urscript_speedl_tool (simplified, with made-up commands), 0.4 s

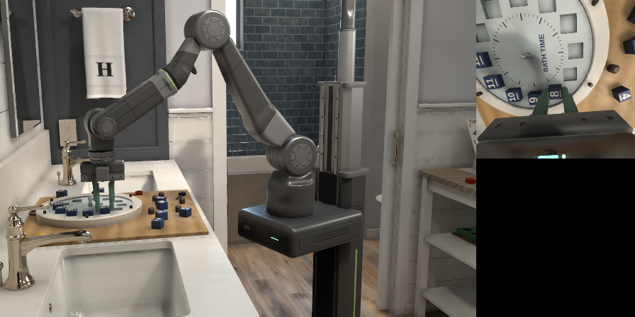R -359 362 1316, 0 100 0, 98 0 21, 25. Base. Camera 1315, 0 17 98, 100 0 0

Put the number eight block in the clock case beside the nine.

speedl(in_tool([0.002, 0.000, 0.003, 0.00, 0.00, 0.00]), a=5)
rq_move(163)
set_base([0.000, 0.000, 0.000])
